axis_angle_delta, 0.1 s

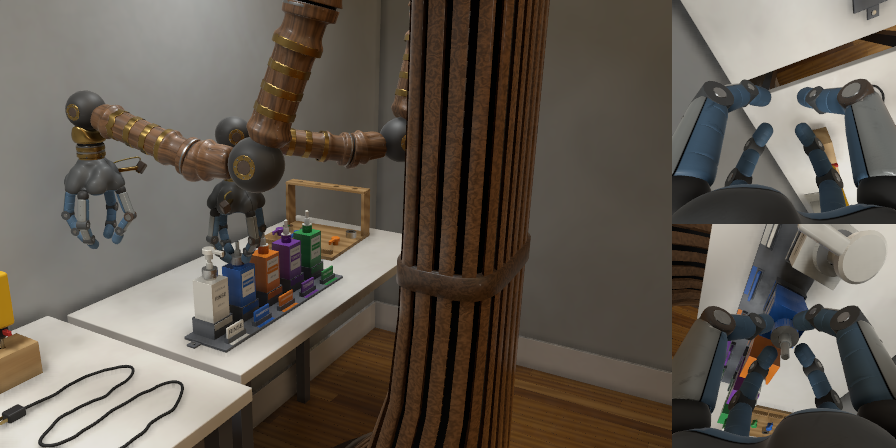R 395 153 172, 0 0 -100, 95 -31 0, 41, tips 0 -31 179, 31 -3 178, 4 30 179, -29 3 179. L 614 364 234, 0 -1 -100, -91 -43 0, 50, tips 0 35 178, 34 0 179, 0 -35 179, -35 0 179. Base. Camera -549 1271 698, 49 -82 -30, -86 -52 0

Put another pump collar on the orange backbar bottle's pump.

right position: 0.0 0.0 0.6; rotation: 0.00 0.01 1.00 22.4; gripper: 4.6; thumb: 0.0 -0.2 0.0; index: 0.3 0.2 0.0; middle: -0.3 0.3 0.0; ring: -0.3 -0.2 0.0
left position: 0.0 0.0 0.0; rotation: 1.00 -0.03 -0.03 0.1; gripper: 5.1; index: 0.0 0.0 0.0; middle: 0.0 0.0 0.0; ring: 0.0 0.0 0.0
